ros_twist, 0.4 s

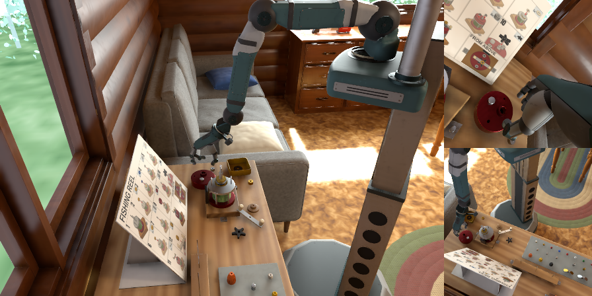R 550 248 83, 0 0 -100, 91 42 0, 40, tips 18 13 120, 16 87 124, 5 49 101. Base. Camera -72 1126 839, 44 -72 -54, -86 -51 -1

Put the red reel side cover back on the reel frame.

twist: {linear: {x: 0.000, y: 0.000, z: 0.000}, angular: {x: 0.00, y: 0.00, z: 0.00}}
gripper: {position: 0.096}
thumb: {thumb_x: -0.006, thumb_y: -0.032, thumb_z: -0.002}
index: {index_x: 0.007, index_y: 0.023, index_z: -0.003}
middle: {middle_x: 0.000, middle_y: 0.085, middle_z: 0.023}
cmd_vel: {linear: {x: 0.000, y: 0.000}, angular: {z: 0.000}}
